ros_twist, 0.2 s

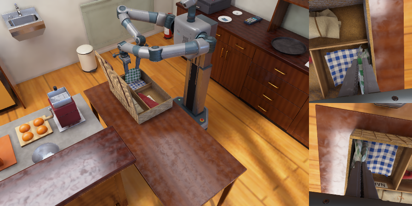R 473 -202 161, 21 -1 -98, 0 100 -1, 3. L 584 -201 162, -1 0 -100, 1 -100 0, 11. Base. Camera 1289 1270 1403, -39 -58 -71, -82 57 -1

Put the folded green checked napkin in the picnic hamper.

right_twist: {linear: {x: 0.003, y: 0.009, z: -0.021}, angular: {x: 0.00, y: 0.00, z: 0.00}}
right_gripper: {position: 0.000}
left_twist: {linear: {x: -0.005, y: 0.010, z: -0.022}, angular: {x: 0.00, y: 0.00, z: 0.00}}
left_gripper: {position: 0.005}
cmd_vel: {linear: {x: 0.000, y: 0.000}, angular: {z: 0.00}}
